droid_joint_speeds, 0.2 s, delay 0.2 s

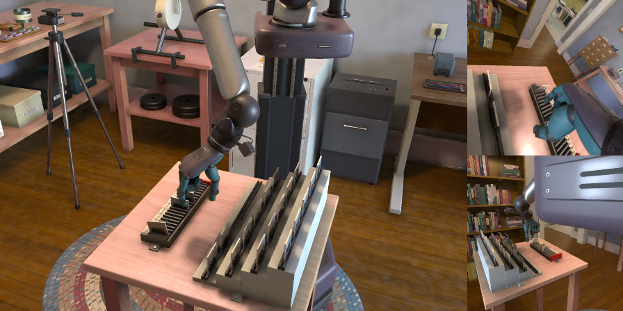R joints 48 80 42 88 62 -58 -54, 556 -243 95, -1 0 -100, 36 -93 0, 34, tips 15 13 124, 15 80 126, 6 43 73, -10 41 63, -22 40 57. Torso joints 876. Base. Camera 1408 -150 720, -86 -1 -51, -2 100 2

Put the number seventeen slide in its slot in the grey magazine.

[-0.05, -0.03, -0.09, -0.09, -0.28, 0.74, -0.64, 0.65, 0.000, 0.000, 0.000, 0.000, 0.000, 0.000, 0.000, 0.000, 0.000, 0.000, -0.002, 0.005, 0.005, -0.001, 0.005, -0.001, 0.000, 0.000, 0.00]
